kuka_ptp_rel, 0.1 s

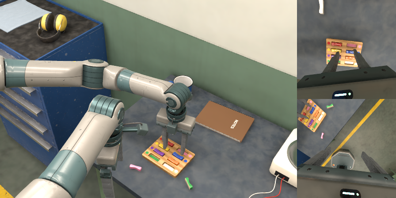R joints 104 15 -92 91 -77 91 -105, 603 -3 1071, 0 0 -100, 0 -100 0, 128. L joints 73 26 -63 61 68 -99 101, 767 265 897, 0 0 -100, 95 -32 0, 58. Torso joints 704. Camera 768 -564 1889, -8 74 -67, 99 10 -1

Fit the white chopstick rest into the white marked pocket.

L: PTP_REL {A1 -0.26, A2 1.13, A3 1.11, A4 -0.55, A5 -0.46, A6 -0.28, A7 4.87}
